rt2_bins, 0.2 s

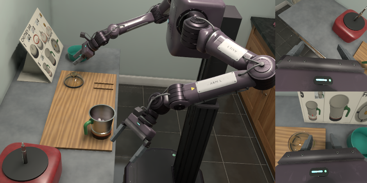R 594 -293 108, 71 3 -71, 10 -99 6, 56. L 314 527 264, 56 43 -71, 61 -80 0, 110. Base. Camera 364 1357 1148, -7 -80 -60, -99 1 10

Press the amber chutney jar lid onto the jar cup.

0 122 161 132 134 129 142 117 128 128 128 128 128 128 0 128 128 128
